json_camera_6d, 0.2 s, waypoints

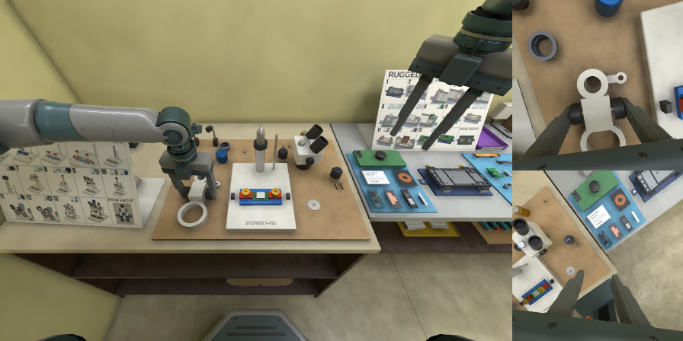R 324 -72 416, 0 67 74, 71 53 -47, 51. L -185 74 643, 0 67 74, 100 7 -6, 90. Base. Head 0 48. Camera 561, 0 -67 -74
{"right": {"position": [0.324, -0.072, 0.416], "rotation": [0.707, -0.524, 0.474, 0.707, 0.527, -0.472], "gripper": 0.051}, "left": {"position": [-0.185, 0.074, 0.643], "rotation": [0.089, -0.740, 0.667, 0.996, 0.067, -0.059], "gripper": 0.090}, "base": [0.000, 0.000, 0.000], "head": [0.001, 0.835]}

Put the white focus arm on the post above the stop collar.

{"right": {"position": [0.324, -0.072, 0.416], "rotation": [0.708, -0.525, 0.473, 0.707, 0.526, -0.473], "gripper": 0.051}, "left": {"position": [-0.183, 0.055, 0.623], "rotation": [0.089, -0.740, 0.666, 0.996, 0.067, -0.059], "gripper": 0.077}, "base": [0.000, 0.000, 0.000], "head": [-0.002, 0.834]}
